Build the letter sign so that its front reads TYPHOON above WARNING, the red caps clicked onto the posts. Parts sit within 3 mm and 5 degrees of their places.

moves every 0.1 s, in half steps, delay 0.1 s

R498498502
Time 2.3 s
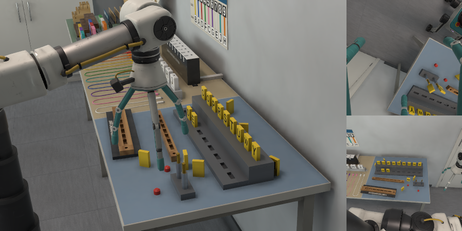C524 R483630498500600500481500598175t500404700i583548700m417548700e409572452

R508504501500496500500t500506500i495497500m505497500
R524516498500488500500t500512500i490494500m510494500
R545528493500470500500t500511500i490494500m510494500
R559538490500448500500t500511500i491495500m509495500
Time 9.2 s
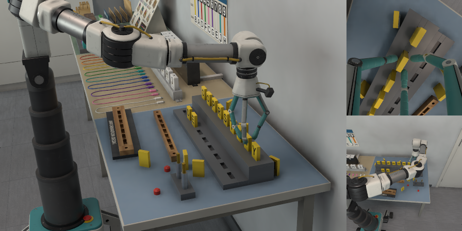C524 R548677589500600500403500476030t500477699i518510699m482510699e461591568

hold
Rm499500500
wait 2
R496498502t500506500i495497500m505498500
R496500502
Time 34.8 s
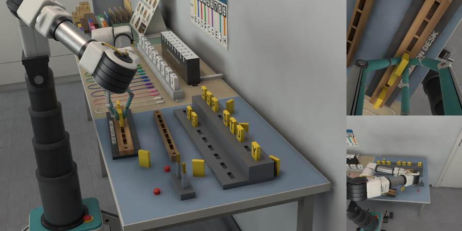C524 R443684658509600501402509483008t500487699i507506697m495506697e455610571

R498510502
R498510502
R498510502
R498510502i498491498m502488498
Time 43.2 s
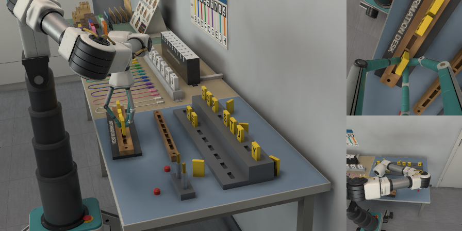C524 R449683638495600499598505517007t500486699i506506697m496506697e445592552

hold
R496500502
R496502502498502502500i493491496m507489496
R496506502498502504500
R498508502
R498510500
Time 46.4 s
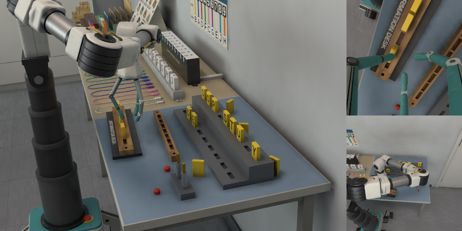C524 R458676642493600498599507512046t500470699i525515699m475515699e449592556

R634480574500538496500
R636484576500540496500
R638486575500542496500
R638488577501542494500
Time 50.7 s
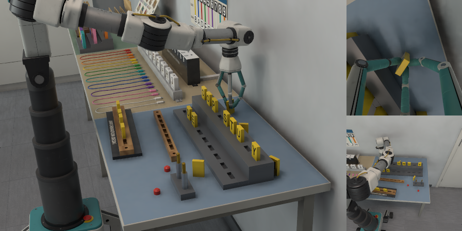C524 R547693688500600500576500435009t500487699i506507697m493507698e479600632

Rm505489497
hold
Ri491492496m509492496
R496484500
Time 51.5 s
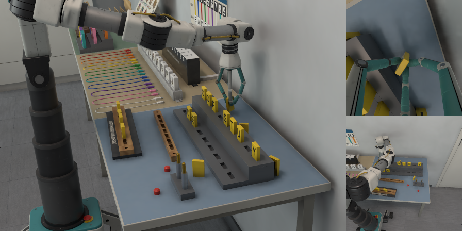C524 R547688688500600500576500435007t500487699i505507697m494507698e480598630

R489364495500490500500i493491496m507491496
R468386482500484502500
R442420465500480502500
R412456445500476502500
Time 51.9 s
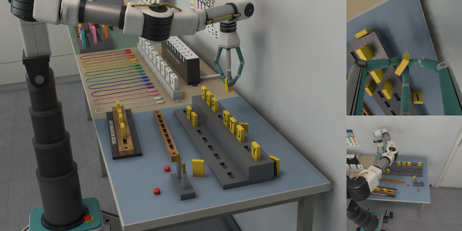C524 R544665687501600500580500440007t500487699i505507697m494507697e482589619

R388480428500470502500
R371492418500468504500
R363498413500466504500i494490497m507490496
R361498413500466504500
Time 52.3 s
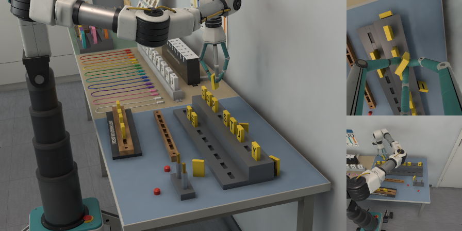C524 R529662677501600501587500452007t500487699i505507697m494507697e479590602

R361500415502466504500
R361500415499466506500
R361500415499466506500
R361500415499466506500
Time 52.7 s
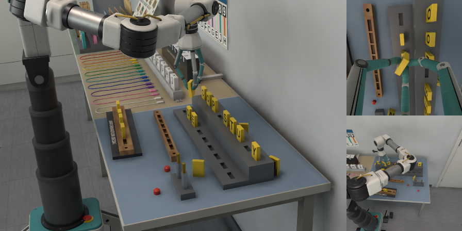C524 R507662663500600501595501469007t500487699i505507697m494507697e471590581

R361500415500466504500
R361500413500466504500
R363500415500466504500
R363500415499466506500
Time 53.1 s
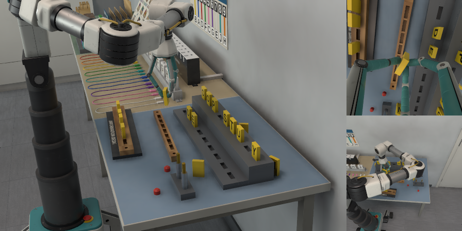C524 R484662649498600501599502488007t500487699i505507697m494507697e459588564

R363498415499466506500i494489496m506490496
R368504420500468504500
R383512430500474504500
R408536447498480504500i492492496m508492496
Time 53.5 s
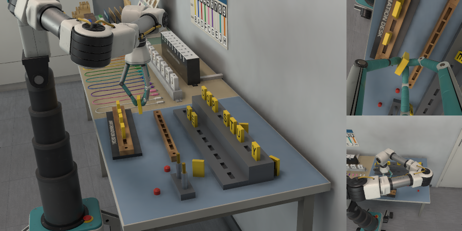C524 R462662635497600500600503507007t500487699i505506697m494506697e443583549

R441570467498486502500
R468588484
R485588494500496502500
R492570499
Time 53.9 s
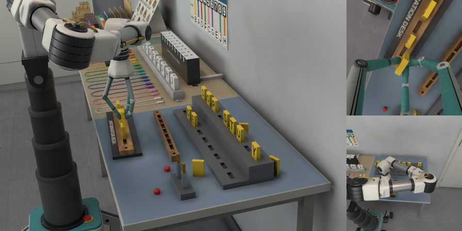C524 R450672627496600499598504517007t500487699i505507697m495507697e434583543

R496548500
R498528502
hold
hold
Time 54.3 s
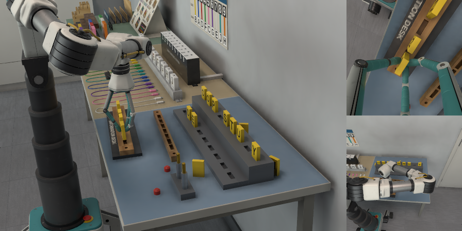C524 R450682627495600499598505518007t500487699i505507697m495507697e435586544

hold
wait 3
R498500502
R500502504502498504500
R502506504501498506500
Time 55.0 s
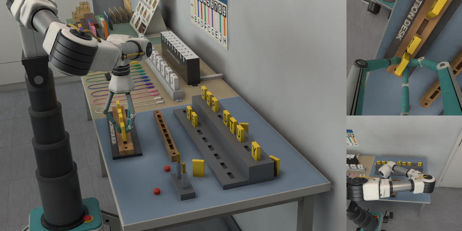C524 R450683627495600499598505518007t500487699i505507697m495507697e435586544

R502510504501498506500
R500510504
R498510502
R496510502
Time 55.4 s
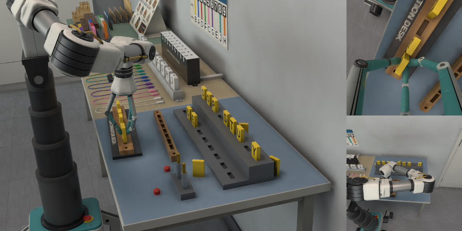C524 R450684627492600500598508519007t500487699i505507697m495507697e436587545

R498512502
R498512502
R498512502
R498510502
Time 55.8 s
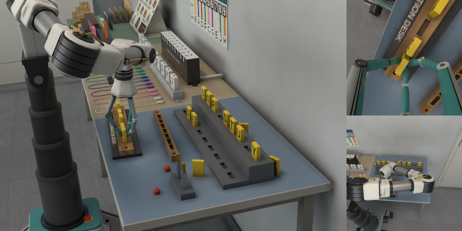C524 R450687627492600500598508519007t500487699i505507697m495507697e436588545

R498510502
R498508502
hold
hold
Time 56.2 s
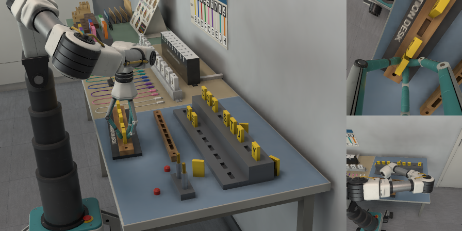C524 R450688627492600500598508519007t500487699i505507697m495507697e436589546

R498500502t500510497i495493497m506493497
R498498502t500503499i498498499m502498499
Rt500499500i501500500m499500500
Rt500499500i501501500m499501500
Rt500499500i502501500m498501500
Rt500498500i502501500m498501500
Rt500494500i507503501m493502501
R498492502t500492500i510503501m490503501
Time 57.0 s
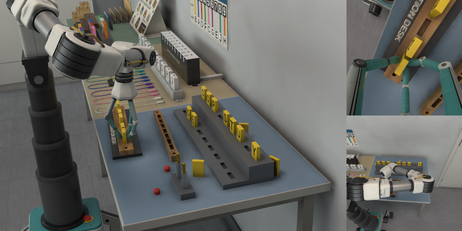C524 R450688627492600500598508519014t500483699i508509697m492509698e436589546

R498472502t500495500i510502501m491503501
R498448502i506501501m494502501
R500420504500504500500i503501501
R505404511498508500500m498500501
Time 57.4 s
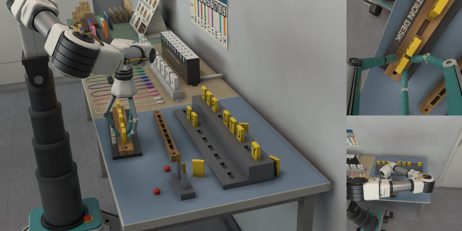C524 R450685627492600500598508519031t500477699i518511699m482512699e436587545

R519414526500526500500i501500500
R533436542500544502500i501500500e530494518
R542464551500566504500
R546480556500580504500
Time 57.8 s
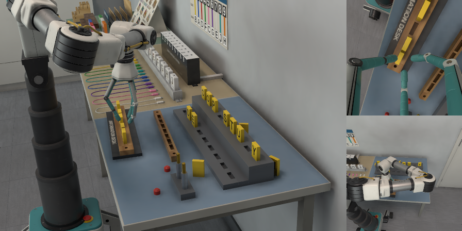C524 R454671632492600502600508502033t500477699i520512699m480512700e440585547

R544492554500590502500
R542494551500594502500
R543496549502596502500
R541496549502596502500
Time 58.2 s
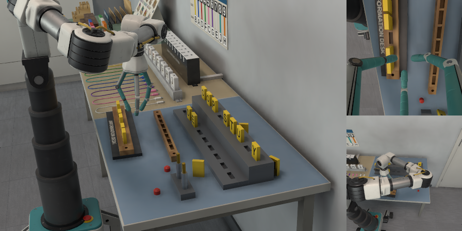C524 R461669639491599505591510460034t500477699i520512699m480512700e445588551

R541496549502596500500
R539496549502594500500
R539496549502596500500
R541496549502596500500e523512525
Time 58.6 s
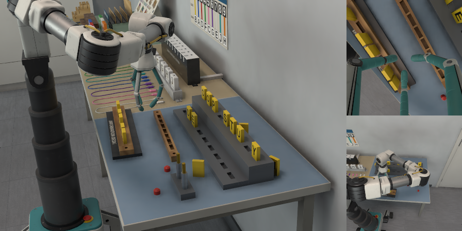C524 R469669648495599510551511415034t500477699i520512699m480512700e450592557

R538496551504596500500e523512527
R538496551504596500500e523514529
R538496551504596500500e524518533
R538496551502596498500
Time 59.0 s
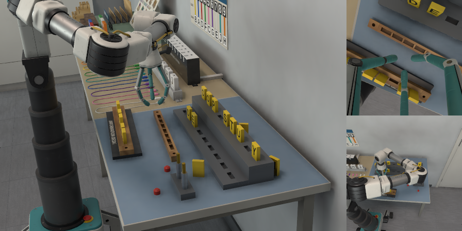C524 R475669656500599513506513401034t500477699i520512699m480512700e454594561

R540496551502594498500
R538496551502594498500
R538496551502596498500
R538496553502596498500
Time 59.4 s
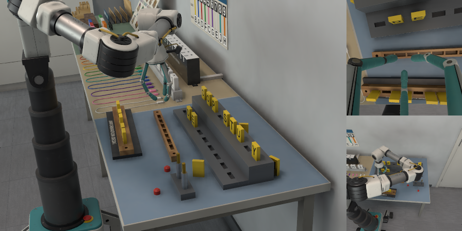C524 R483669663507599512454514412034t500477699i520512699m480512700e459598568

R540496553502596496500
R538496553502596496500
R538496553502596496500
R538496555500596496500
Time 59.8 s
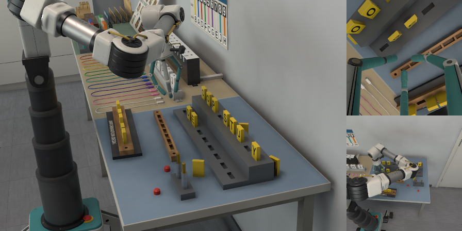C524 R491668673514599507412516455034t500477699i520512699m480512700e466604582

R540496555500596496500
R542496555500596496500
R542496553500596496500
R540496553500596496500e526506588
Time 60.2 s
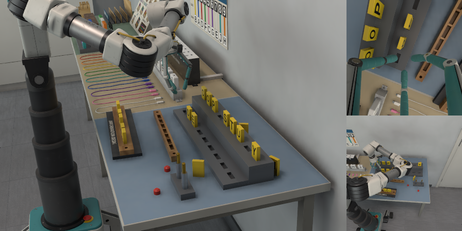C524 R499668681517599499402517507034t500477699i520512699m480512700e471608597

R540496555498594496500e530488588
R542496555498594496500e532472586
R542496555498594498500e532462588
R546496556498596496500e530456588
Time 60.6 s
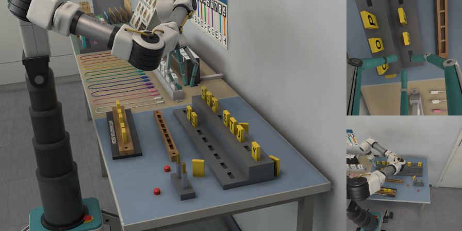C524 R506668689515598489420519557034t500477699i520512699m480512700e477605612

R553496563498594496500e523462599
R558498569498588496500
R555508565498566498500
R542520551500542498500
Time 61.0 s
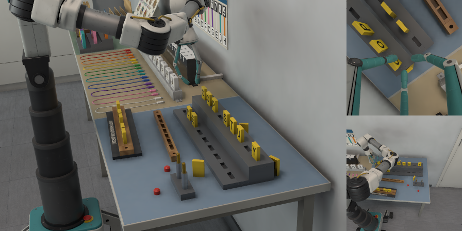C524 R513668697509598482454520587034t500477699i520512699m480512700e480600625

R527524531500522498500
R512520516
R503512506
hold
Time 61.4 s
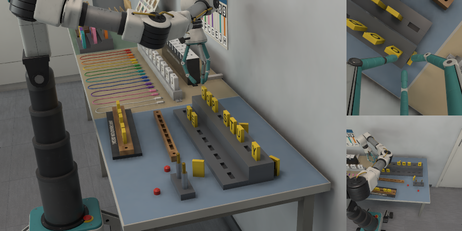C524 R519671703506598480472521594034t500477699i520512699m480512700e479600636

hold
hold
hold
Rt500505500i506503500m495503500
Rt500509498
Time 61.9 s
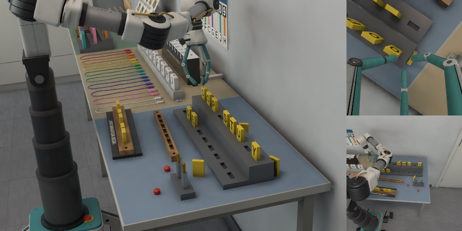C524 R519672704506598480472521594034t500477699i520512699m480512700e479600636

R498498502t500509497i506503500m495503499
Rt500509497i504503500m495503500
Rt500509497i503502500m496502500
Rt500509497
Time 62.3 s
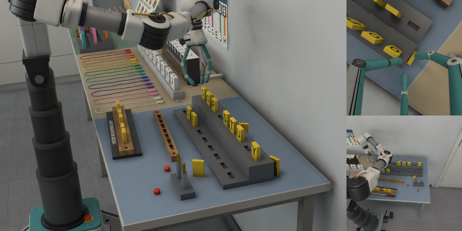C524 R519672704506598480472521594037t500490696i528516699m473516699e479600636

Rt500509497
Rt500509496
Rt500509496
Rt500508496
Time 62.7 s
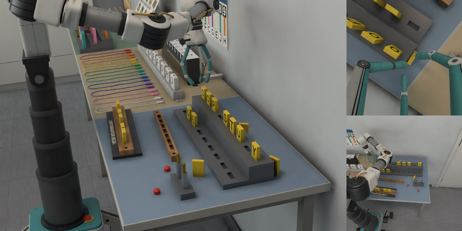C524 R519672704506598480472521594033t500502691i529517699m471517699e479600636

Rt500508496
Rt500508496
Rt500508495
Rt500508495
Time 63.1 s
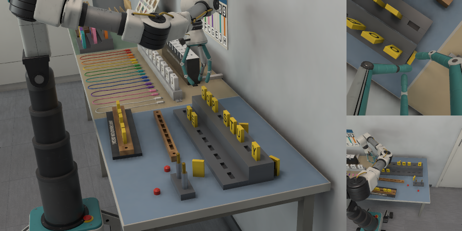C524 R519672704506598480472521594040t500513686i529517699m471517699e479600636

R498508500t500508495
R498528500t500508495
R498546500t500507495
R498554500t500507494
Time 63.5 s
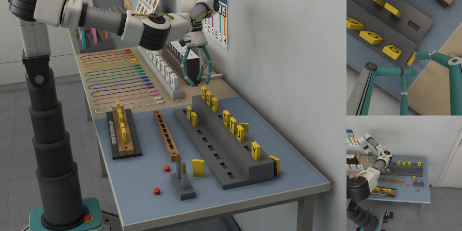C524 R520675703506598480472521594048t500524679i529517699m471517699e479601636

R496546500t500507494
R498534500t500507494
R498526500t500507494
R498528500t500506494
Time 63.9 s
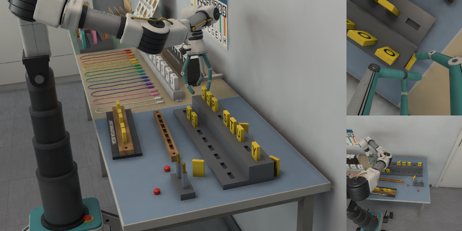C524 R520682703506598480472521594054t500534670i529517699m471517699e478604637

R496532502t500506494
R496536500t500506495
R498530500t500505496
R498518502t500505496
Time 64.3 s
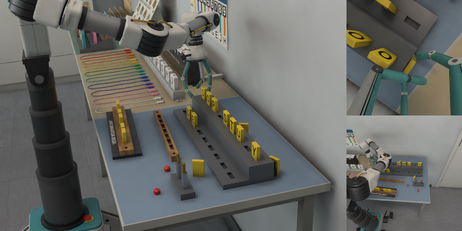C524 R519688703506598480472521594060t500542663i529517699m471517699e477606637

Rt500505496
Rt500504497
Rt500504497
Rt500504497
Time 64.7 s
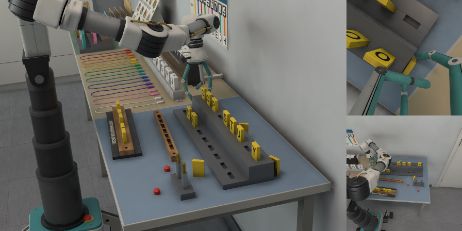C524 R519690703506598480472521594063t500548658i529517699m471517699e476607637

Rt500504497i495497500m505497500
hold
Rt500502499m505497500
Ri498499500m502499500
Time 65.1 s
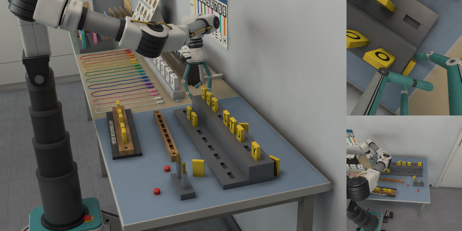C524 R519690703506598480472521594060t500553655i524514699m476514699e476607637

hold
Ri499499500
Ri498499501m501499500
Ri497498501m502499500
Ri497498500
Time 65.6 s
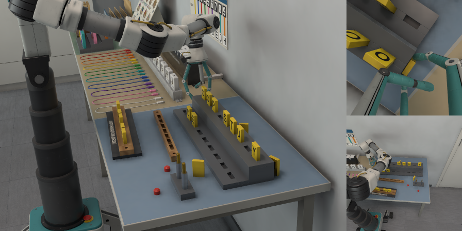C524 R519690703506598480472521594059t500554655i524514700m476513700e476607637

Ri497499499m503499500
Ri498500498m503500499
Ri499502499m504500499
Ri499503499
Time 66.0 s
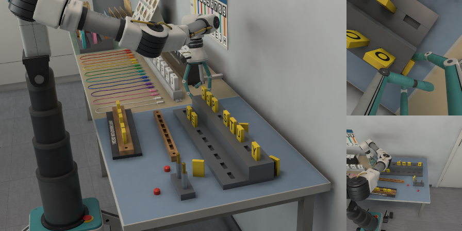C524 R519690703506598480472521594058t500554655i523512700m477513700e476607637

hold
Rm503500499
R495496507
R488494517
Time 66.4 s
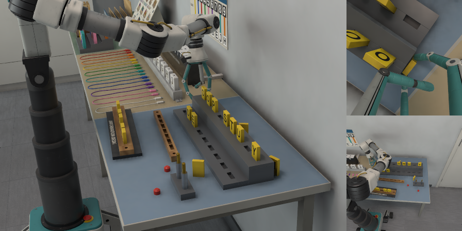C524 R519690703506598480472521594059t500554655i524516699m478513699e476607638

R483492528
R477492538
R478496536
R483502528
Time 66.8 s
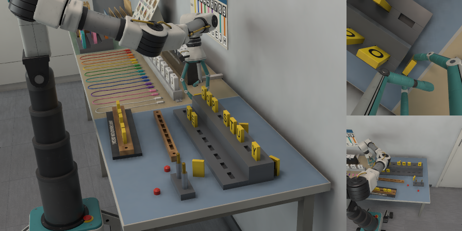C524 R517689708506598480472521594059t500554655i524516699m478514699e476607642

R488504519
hold
R495498505500498500500
hold
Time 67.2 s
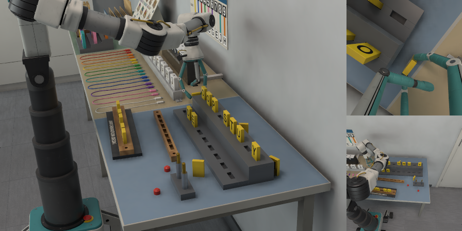C524 R515690710506598480472521594059t500554655i524516699m478514699e475608643

hold
hold
Ri503502500m495503500
R498498500i504503500
